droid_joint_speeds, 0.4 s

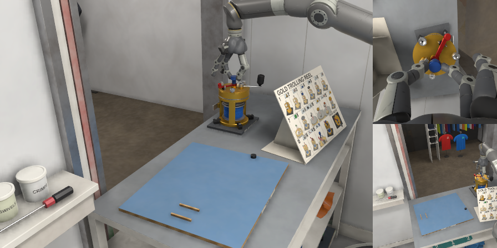R joints -1 64 -25 38 -7 97 -30, 808 -92 1041, 0 0 -100, 97 -23 0, 25, tips 0 -25 176, 30 97 175, 0 23 178, -30 97 175. Torso joints 819. Base. Camera 98 1320 1522, 52 -75 -41, -83 -56 -4

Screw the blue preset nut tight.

[-0.08, 0.05, -0.31, -0.02, 0.26, 0.07, 1.81, 0.93, 0.000, 0.000, 0.000, 0.000, -0.003, 0.002, 0.000, 0.000, 0.000, 0.000, -0.003, 0.002, 0.000, 0.000, 0.000, 0.000]
